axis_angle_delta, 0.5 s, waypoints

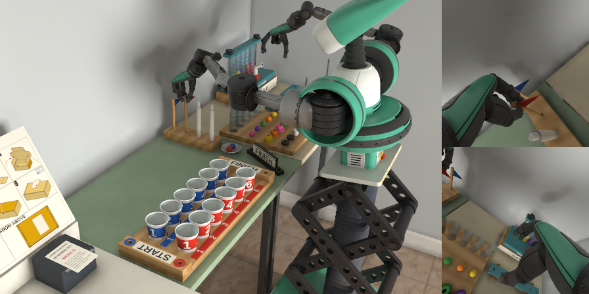R 491 -423 308, 6 0 -100, 100 0 6, 82, tips 15 -1 124, 24 95 125, 6 95 126, -10 41 66, -22 39 60. L 701 -65 186, 1 0 -100, -99 13 -1, 5, tips 15 -35 124, 24 -54 126, 6 -56 125, -10 -40 66, -21 -39 59. Base. Camera -322 1481 998, 42 -76 -49, -87 -50 2

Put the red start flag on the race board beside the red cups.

right position: 0.0 0.0 0.0; gripper: 8.2; thumb: 0.0 0.0 0.0; index: 0.0 0.0 0.1; middle: 0.0 0.0 0.0; ring: 0.0 0.0 0.0; little: 0.0 0.0 0.0
left position: -3.7 5.9 7.3; gripper: 0.0; thumb: 0.1 -0.7 -0.2; index: 0.0 0.1 0.0; middle: 0.0 0.0 -0.1; ring: 0.0 -0.1 -0.4; little: 0.0 -0.1 -0.4
base: 0.0 0.0 0.0
